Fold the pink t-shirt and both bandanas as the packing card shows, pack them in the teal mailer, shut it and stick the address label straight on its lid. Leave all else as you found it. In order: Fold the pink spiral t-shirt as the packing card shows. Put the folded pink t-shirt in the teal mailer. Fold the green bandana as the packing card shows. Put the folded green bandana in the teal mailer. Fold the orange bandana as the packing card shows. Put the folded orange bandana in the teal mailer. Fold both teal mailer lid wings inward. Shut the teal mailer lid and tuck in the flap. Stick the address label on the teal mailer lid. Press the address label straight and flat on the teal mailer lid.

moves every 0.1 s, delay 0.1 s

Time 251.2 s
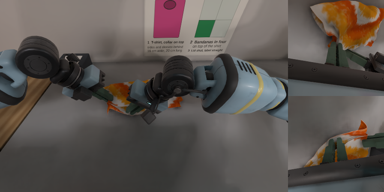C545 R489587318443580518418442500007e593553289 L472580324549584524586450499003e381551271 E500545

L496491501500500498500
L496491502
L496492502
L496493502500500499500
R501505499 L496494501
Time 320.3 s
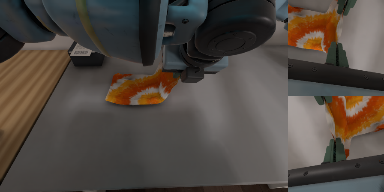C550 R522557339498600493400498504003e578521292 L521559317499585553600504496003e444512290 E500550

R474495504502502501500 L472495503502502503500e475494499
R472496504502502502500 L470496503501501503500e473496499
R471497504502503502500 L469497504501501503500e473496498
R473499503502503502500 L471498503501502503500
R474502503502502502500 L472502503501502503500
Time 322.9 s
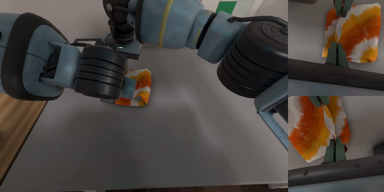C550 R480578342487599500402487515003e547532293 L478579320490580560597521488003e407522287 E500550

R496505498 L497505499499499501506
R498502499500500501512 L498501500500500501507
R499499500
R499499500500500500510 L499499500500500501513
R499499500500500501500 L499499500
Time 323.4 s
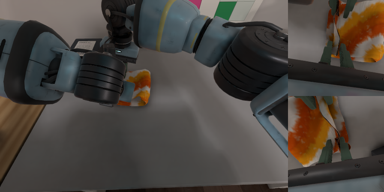C550 R478579341485599500402485514028e546533293 L477580319488580559597523488028e407522287 E500550

R498499500 L498498500500500501500
R495497501500500503500 L495497500500500503500e499492498
R491495501501500505505 L491496500500500505505
R488493501501501507500 L487494500501500507500
R485491500501501507500 L485492501501500508503
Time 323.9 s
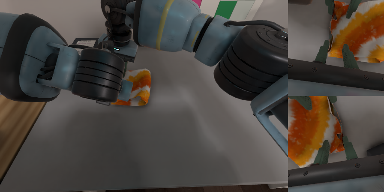C550 R475577341478598501404478515033e547533293 L473578319483578560595530488033e407519286 E500550

R486491500501500507500 L487490501501500506500
R490490500501500505506 L490489500501500505503
R497486501 L496486499
R501482501500500500503 L502483500500500500504
R505480500499499499500 L505480500499499498500
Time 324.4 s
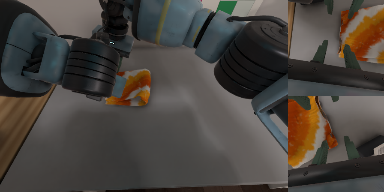C550 R471570342471596502405471515042e546530293 L469571319477576561592536489043e406515284 E500550

R507480500499498499504 L507479499499499498503
R509483500500499498500 L509482499499499498500e506487498
R510488500500499498500 L511487499499499497500e507492500
R513494500499498498500 L513494498499499497500e510498503
R516499500498498497503 L516500498499498496504e513501505
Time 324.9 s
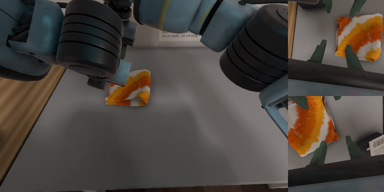C550 R476563342474597500404475512046e547526293 L474564319480579558594532490046e409511284 E500550

R520500499498498496500 L521501498499498496500e517500506
R524501497498498496500 L525502497498498495500e520502507
R527501498498497496500 L529502497498498495500e522501507
R527502498498497496504 L530501497498498495503
R526502498498498496500 L528501496498498495500
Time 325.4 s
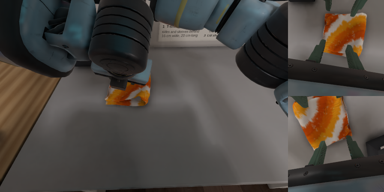C550 R489563341481598496402482508053e556526294 L488564317484582555597523493053e420511288 E500550

R524501498499498497500 L526501497499498495500
R520501498499498497500 L522501498499498496500
R515501498499498498500 L516501498499499497500
R507501499499499499500 L508501499
R502500500 L502500500500500499503
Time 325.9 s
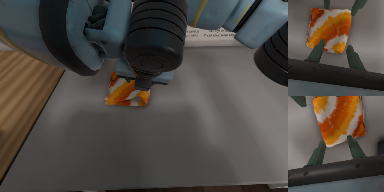C550 R498563340486599493401486506053e563526294 L498565316488584553598517495053e428513290 E500550

L500500500
hold
hold
hold
R503506502499500499500 L502506501499500499497
R506513504499499498500 L504512501499499498496
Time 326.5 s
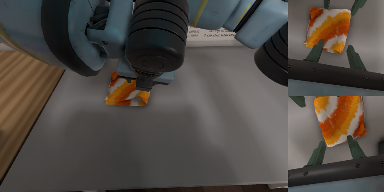C550 R499564340486599493401487506053e562526295 L498566316489584553599516495053e428514290 E500550

R508519505499499497500 L505517502499499497500
R508520505498499497497 L506519502498499497500e503509503
R506521504498499498500 L505520502498499497500
R505522503499499498500 L504520502
R503521502 L502521502500500499497
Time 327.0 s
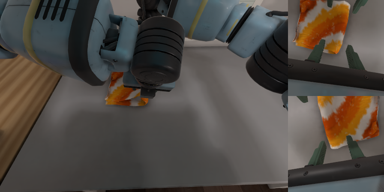C550 R502575342491599490400491504050e562532295 L501576317492586550599511497052e429519292 E500550

R501521501 L501520502500500499497
R499520500 L500520502
R499519500 L499519502
R500515500 L499515501
R500511500 L499510501
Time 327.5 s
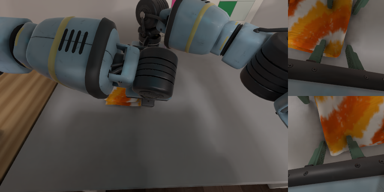C550 R502585343491599490400492504050e562537295 L501586318493586550599510497049e429526293 E500550

L500506500
hold
hold
R499504500499500501495 L499503500499500501497
hold
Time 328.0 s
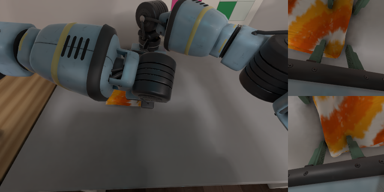C550 R503586343492599490400493504046e562537296 L501586318493586551599510497046e429526294 E500550

R497504500
hold
R497504500500499501495 L498503501499500501495
R496504500 L497503501
R494504500500500501494 L496503501500500501495
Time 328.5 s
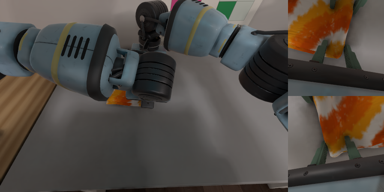C550 R502586343493599490400493504042e562537296 L501586318493586550599510497042e428527294 E500550

R493504500 L495503501
R493503500499499502494 L494502501500500501494e498496499
R493503499 L493502501
R493503499500500502495 L494502501499500501495
R493503499 L494502501
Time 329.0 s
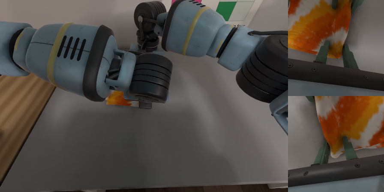C550 R501586343492599490400493505028e560537296 L500587318494586550599509496028e427526293 E500550

R493503499499499501494 L494502501500500501495
R492503499499499501500 L494502501
R494503500500500501494 L495502501500499501495
R495503500 L495502501
R495503500499500501491 L495502501499500501491
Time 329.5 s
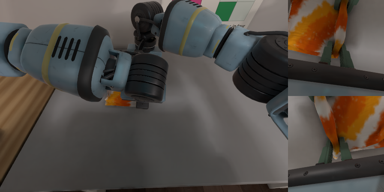C550 R499586343492599490400492504018e559538296 L498587318494586551599509497019e425526293 E500550

R495503500 L494502501
R495504500500500500494 L495502500500500501494
R496503500500500500494 L496502500500500501494
R497505499 L497503500
hold
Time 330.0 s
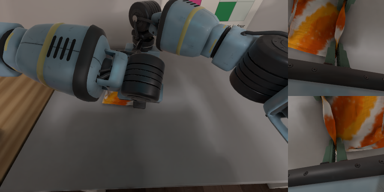C550 R497586343491599490400491504005e557537296 L496587319493586551599511496006e424526293 E500550

R499503500 L499501500
R499500500500500501490 L499498500
R499495500500500502500 L499493500499499502500
R499488499500500503500 L499487500500500503490
R499483499500500503500 L500483499500500504500
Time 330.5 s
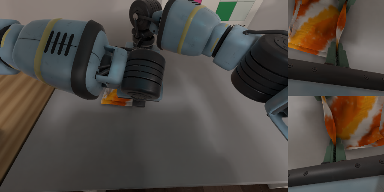C550 R496583343488599490401489504003e558536295 L495584318490586550599513496003e424524292 E500550

R499481500500500504500 L500481499500500504500
R499482500500500504500 L500483499500500503500
R500485500500500503500 L500486499500500503500e504489498
R500491500 L499490499e503491498
R500496500 Le501496499
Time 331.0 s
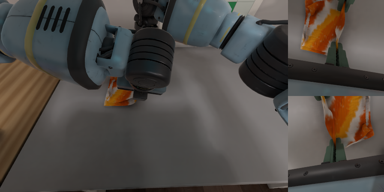C550 R496575342483598490402483504003e560533295 L495576318485585551598519497003e427518291 E500550

hold
hold
hold
hold
R501496500500501500500 L500495500500501500500
R501490500 L500490499500502500500
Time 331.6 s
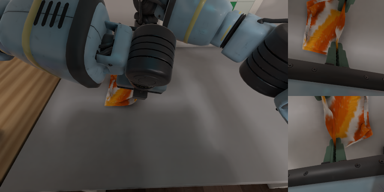C550 R496574342483598490402483505003e560533295 L495575318486585550598519496003e426518291 E500550

R501485500500502500500 L499485499499502499500
R501483499499503499500 L499483499499503498500
R502481499499504499500 L499481499499503498500
R502479499500504499500 L499479499500503499500
R503477500500504499500 L499478499500504499500e493487494
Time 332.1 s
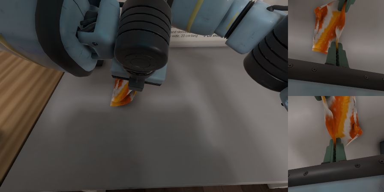C550 R497565342483598490402484510003e560528295 L495565318490586550598516491003e423514289 E500550

R503477499499504499500e498485497 L499478498499505499500
R503478499499504499500e498485496 L499478499499505499500
R503479499500505499500 L499478499499505499500
R503481499500505499500 L499480499500505499500
R503482499500505500500 L498483499500505499500
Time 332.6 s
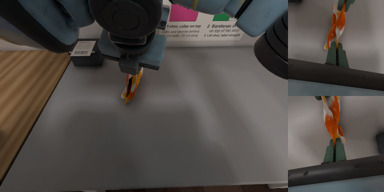C550 R499553341484598491403486518003e559520293 L494553317497586550597514482003e419509286 E500550

R502484498500506500500 L498485499500506500500
R503485498500508500500 L498485500500507501500
R504486497500509500500 L499485501500509501500
R505487495500510501500 L499486501500511501500
R505486494500512501500 L499487501500512501500
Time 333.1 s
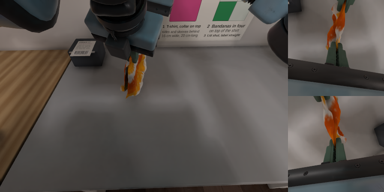C550 R501545339482598493407485533003e562516292 L493545317504587550593515467003e415507285 E500550

R505486494500513501500 L499486502500513501500
R505486493500514502500 L499486502500514501500
R505487492499515502500 L498487502500515501500
R506486491499516502500 L498487502500516501500e489500496
R506487491500517501500 L498487502500517501500e490500496
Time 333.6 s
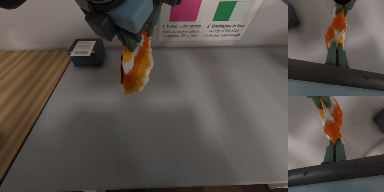C550 R503537335478598498419483557003e570513291 L492538318515587547581517443003e409507283 E500550

R506487490500517501500 L498487501500517502500e491501497
R506488490500518502500 L499488501500518502500e492503498
R507488490500518502500 L499488502500518502500
R507489490499518502500 L498489502500518502500
R507488490499518502500 L498489502500518502500
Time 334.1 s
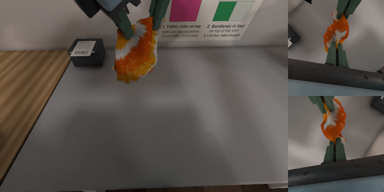C550 R507531330476597506443481580003e579509288 L492531319527588540557519420003e405509282 E500550

R507489491500518502500 L498489501500518502500
R507489491500517502500e513489492 L498490501500517502500
R507490491500516502500 L498490501500516502500
R506491491500516502500 L499491501500516502500
R506491491500515502500 L499492501500515502500
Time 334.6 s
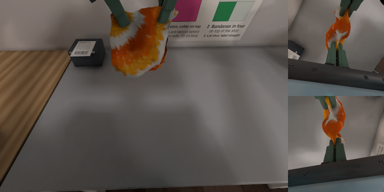C550 R511526324475596514472479594003e586504284 L491526319535589530528520406003e405511282 E500550

R506491492500514501500 L498493501500514502500
R505492493500513501500 L498493501500513501500
R504494494500512501500 L499494501500511501500
R504495495500510501500 L499495501500510501500e501497499
R504495496500508501500 L499495500500508501500e501497499
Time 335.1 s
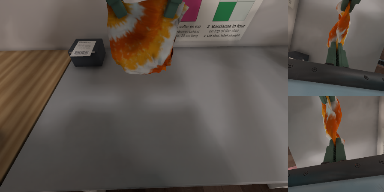C550 R513522321477595519495479598003e590501281 L490522320539590521506521402003e406511283 E500550

R503495496500506501500 L499495500501506501500
hold
R501499499499501500500 L499499500500501500500
hold
hold
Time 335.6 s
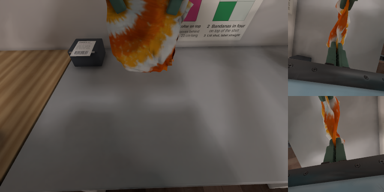C550 R514520320477595520500480598003e590500280 L490521320540590519500521402003e407511283 E500550

hold
L499501501
hold
E500499
L499500500500500501500 E500486
E500466
E500451
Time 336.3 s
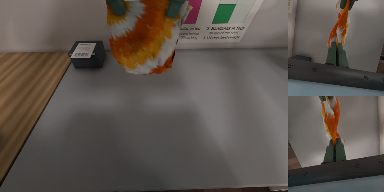C548 R514521319477595520500480598003e590501280 L490522319539590519499521402003e407512282 E500547

E500454
hold
hold
hold
hold
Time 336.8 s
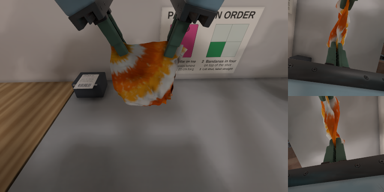C538 R514525317477595520500480598003e590504278 L490526317539590519499521402003e407515281 E500538

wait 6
B500498500
B499496500
B499494500
B498493500
B498491500
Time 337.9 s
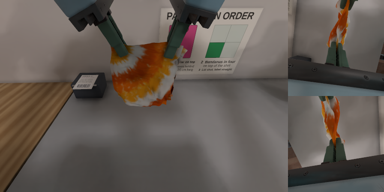C538 R514525317477595520500480598003e591504278 L490526317539590519499521402003e407515281 E500538

B498489500
B498487500
B497485500
B497483500
B496481500
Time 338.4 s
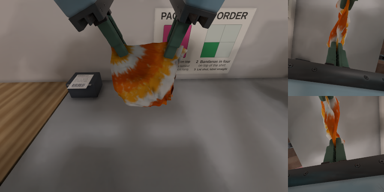C538 R514525317477595520500480598003e591504278 L490526317539590519499521402003e408515281 E500538

B496480500
B496478500
B496477500
B495475500
B495474500
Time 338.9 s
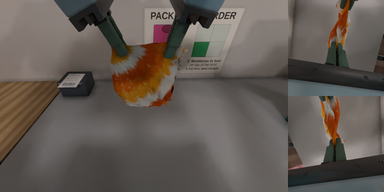C538 R514525317477595520500480598003e592504278 L490526317539590519499521402003e408515280 E500538

B494472500
B494471500
B494469500
B494468500
B494467500
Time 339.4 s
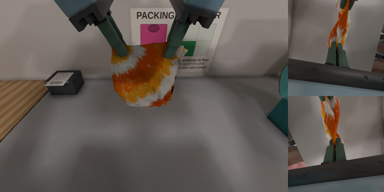C538 R514525317477595520500480598003e592504278 L490526317539590519499521402003e409515280 E500538

B493466500
B493465500
B493464500
B493463500
B493462500
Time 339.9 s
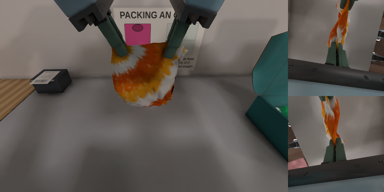C538 R514525317477595520500480598003e592504278 L490526317539590519499521402003e409515280 E500538

B493462500
B492461500
B492460500
B492460500
B492460500
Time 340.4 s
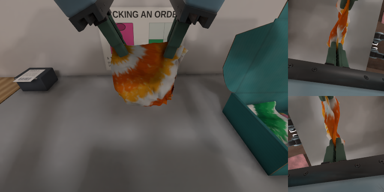C538 R514525317477595520500480598003e592505278 L490526317539590519499521402003e409515280 E500538

B492459500
B492459500
B492459500
B492459500
B492459500
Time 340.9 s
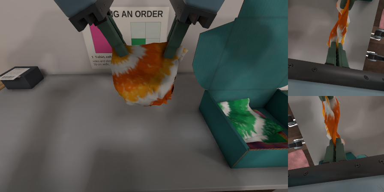C538 R514525317477595520500480598003e592504278 L490526317539590519499521402003e409515280 E500538

B492459500
B492459500
B492460500
B493461500
B493461500
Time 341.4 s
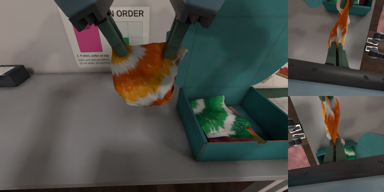C538 R514525317477595520500480598003e592504278 L490526317539590519499521402003e409515280 E500538

B492461500
B492462500
B493463500
B493464500
B493464500
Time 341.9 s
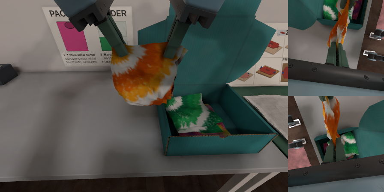C538 R514525317477595520500480598003e592505278 L490526317539590519499521402003e409515281 E500538

B493465500
B494467500
B494468500
B494469500
B494470500
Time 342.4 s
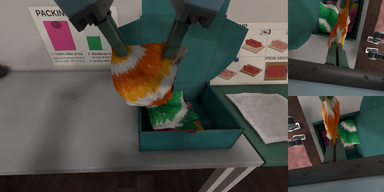C538 R514525317477595520500480598003e592504278 L490526317539590519499521402003e408515280 E500538

B494472499
B495473500
B495475500
B496476500
B496478500
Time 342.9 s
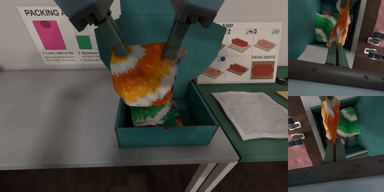C538 R514525317477595520500480598003e591504278 L490526317539590519499521402003e408515281 E500538

B496480500
B496481500
B496483500
B497485500
B498486500
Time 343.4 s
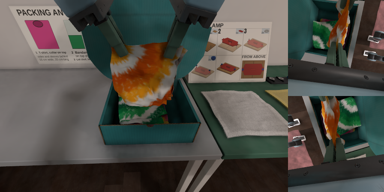C538 R514525317477595520500480598003e591505278 L490526317539590519499521402003e407515281 E500538

B498488500
B498490500
B498492500
B499494500
B499496500
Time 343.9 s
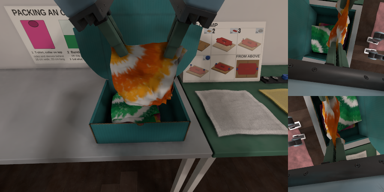C538 R514525317477595520500480598003e590505278 L490526317539590519499521402003e407515281 E500538

hold
hold
hold
hold
hold
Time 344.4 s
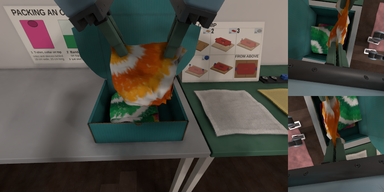C538 R514525317477595520500480598003e590505278 L490526317539590519499521402003e407515281 E500538

hold
hold
R500500500 L500500500500500500500
hold
hold
